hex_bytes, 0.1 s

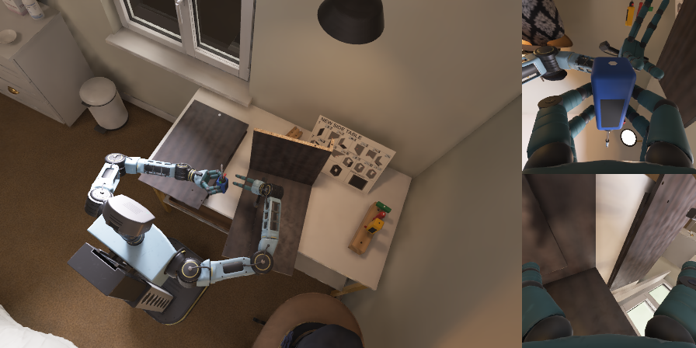R 78 1545 617, -41 80 44, -86 -50 11, 112, tips 18 -92 115, 19 94 113, -19 95 113, -19 -94 113. L -62 1460 583, 89 -27 -38, 40 3 92, 34, tips 18 27 131, 19 -23 129, -19 -24 129, -19 27 132. Base. Camera 2448, 7 91 40, 100 -8 0

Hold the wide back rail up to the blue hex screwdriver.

8AB6EE83B9288C87EC000800800800800800800800800800800800800800800800800800800D3C800800800800800800800800800800800800800800800
